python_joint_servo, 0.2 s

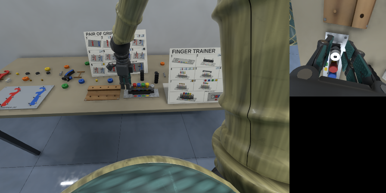R joints 153 -4 14 114 -4 -39 131, 654 -71 79, 1 0 -100, 92 -39 0, 31. Torso joints 421. Base. Head -17 46. Camera 127 -24 511, 67 -20 -72, -29 -96 0
arm.servo_j([2.678, -0.074, 0.253, 1.982, -0.072, -0.686, 2.284])
arm.gripper.move(0.031)
torso.move(0.421)
base.move(0.000, 0.000, 0.000)
head.move(-0.299, 0.801)

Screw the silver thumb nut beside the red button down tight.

arm.servo_j([2.656, 0.030, 0.341, 2.005, -0.289, -0.700, 1.978])
